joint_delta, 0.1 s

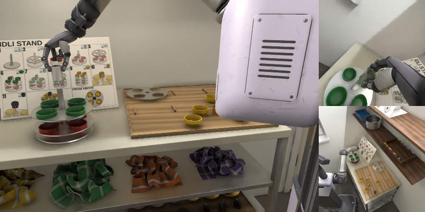R joints 133 0 -19 79 67 -45 -68, 613 -180 212, -7 25 -97, 96 29 0, 23, tips 12 24 104, 20 59 105, 5 60 105, -9 37 47. Torso joints 796. Base. Camera 91 471 384, 28 -89 -35, -95 -30 0

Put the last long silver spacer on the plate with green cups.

R492511517519517533459485t501517494i498490498m500492498r500500500 B500500500
